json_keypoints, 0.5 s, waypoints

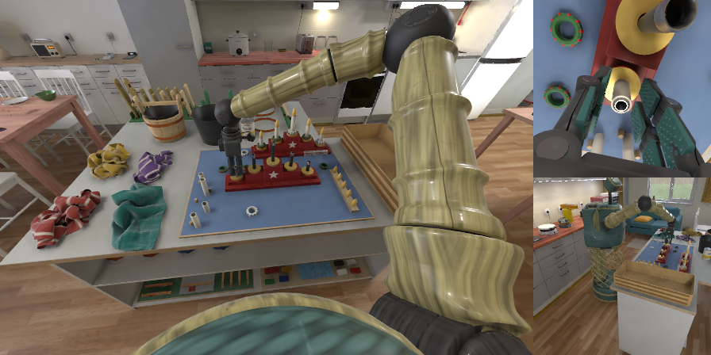R 722 -115 97, 0 0 -100, -97 23 0, 36. Base. Head -20 43. Camera 128 -29 593, 69 -25 -68, -34 -94 0
{"arm": {"points": [722.4, -115.9, 217.1, 749.4, -121.9, 97.0, 695.2, -108.9, 97.1]}, "base": [0.0, 0.0, 0.000], "head": [-0.351, 0.750]}

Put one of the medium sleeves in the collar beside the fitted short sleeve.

{"arm": {"points": [739.1, -68.7, 257.1, 767.1, -72.5, 137.2, 711.9, -64.4, 137.0]}, "base": [0.2, 0.0, 0.000]}
